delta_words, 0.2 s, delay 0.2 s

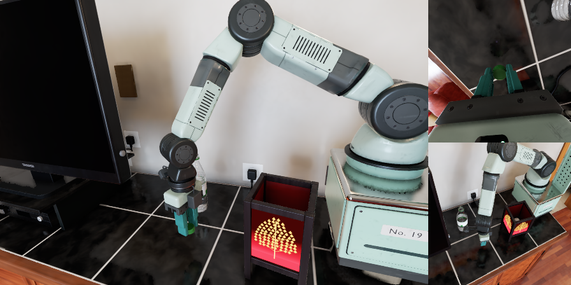R -94 417 489, 1 100 0, 57 -1 82, 30. Camera 499, -2 35 94, 100 6 0

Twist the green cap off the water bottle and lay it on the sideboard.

R down 58 near 2 tipaway 0 close 30
